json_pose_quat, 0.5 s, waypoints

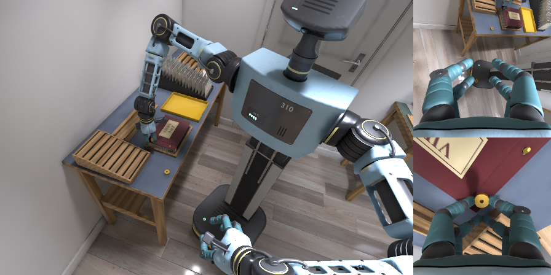R 252 -471 863, 0 1 -100, 43 91 1, 18, tips 19 -18 130, 19 17 131, -19 6 128, -19 -7 128. L 453 80 1113, -24 -63 -74, -90 -14 41, 31, tips 19 24 131, 19 -23 131, -19 -23 131, -19 23 131. Base. Camera 638 140 1667, -56 -39 -73, -66 74 11
{"right": {"position": [0.252, -0.471, 0.863], "rotation": [0.000, 0.218, 0.976, 0.004], "gripper": 0.018, "thumb": [0.019, -0.018, 0.130], "index": [0.019, 0.017, 0.131], "middle": [-0.019, 0.006, 0.128], "ring": [-0.019, -0.007, 0.128]}, "left": {"position": [0.453, 0.080, 1.113], "rotation": [0.346, 0.750, -0.555, 0.097], "gripper": 0.031, "thumb": [0.019, 0.024, 0.131], "index": [0.019, -0.023, 0.131], "middle": [-0.019, -0.023, 0.131], "ring": [-0.019, 0.023, 0.131]}, "base": [0.000, 0.000, 0.000]}

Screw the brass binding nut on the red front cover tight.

{"right": {"position": [0.247, -0.477, 0.863], "rotation": [-0.002, 0.416, 0.910, 0.000], "gripper": 0.004, "thumb": [0.019, -0.009, 0.128], "index": [0.019, 0.005, 0.127], "middle": [-0.019, 0.004, 0.126], "ring": [-0.019, -0.004, 0.126]}, "left": {"position": [0.454, 0.081, 1.113], "rotation": [0.344, 0.749, -0.558, 0.097], "gripper": 0.032, "thumb": [0.019, 0.023, 0.131], "index": [0.019, -0.024, 0.132]}}
